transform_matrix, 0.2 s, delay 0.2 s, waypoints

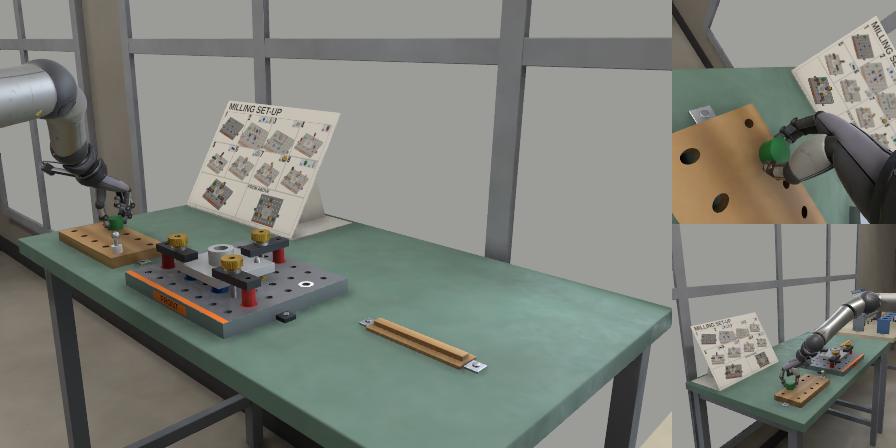R 669 -10 43, 0 -1 -100, 96 -29 1, 27, tips 12 19 104, 20 59 105, 5 59 105, -9 36 48. Base. Camera -479 -826 421, 93 25 -28, 27 -96 0
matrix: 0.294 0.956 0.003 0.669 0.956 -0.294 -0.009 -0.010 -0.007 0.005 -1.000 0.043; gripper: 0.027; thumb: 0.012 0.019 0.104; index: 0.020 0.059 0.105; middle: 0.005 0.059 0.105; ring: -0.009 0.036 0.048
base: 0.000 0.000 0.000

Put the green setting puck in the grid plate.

matrix: 0.296 0.955 0.006 0.659 0.955 -0.296 -0.007 -0.045 -0.005 0.008 -1.000 0.087; gripper: 0.012; thumb: 0.015 0.035 0.100; index: 0.019 0.051 0.103; middle: 0.005 0.052 0.102
